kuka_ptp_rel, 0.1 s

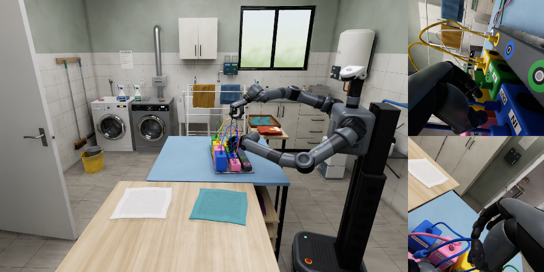R joints 103 33 -80 75 74 -57 47, 715 85 323, 14 5 -99, 90 40 15, 0, tips 18 36 108, 24 51 110, 6 45 63, -14 43 56. L joints 44 33 -32 71 -110 33 111, 735 49 103, 69 -1 -72, -25 94 -25, 22, tips 17 -27 123, 25 -67 124, 6 -65 125, -14 -65 121. Torso joints 704. Base. Camera 460 1540 736, 28 -90 -34, -95 -30 0

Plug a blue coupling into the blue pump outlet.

R: PTP_REL {A1 -0.26, A2 0.31, A3 0.26, A4 0.13, A5 0.43, A6 0.30, A7 -1.06}
L: PTP_REL {A1 -0.14, A2 0.19, A3 -0.04, A4 0.50, A5 -0.32, A6 0.08, A7 0.54}
L: GRIP(28.1)
L: SET_thumb({thumb_x -0.9, thumb_y -2.0, thumb_z -0.1})
L: SET_index({index_x -0.2, index_y 1.8, index_z 0.1})
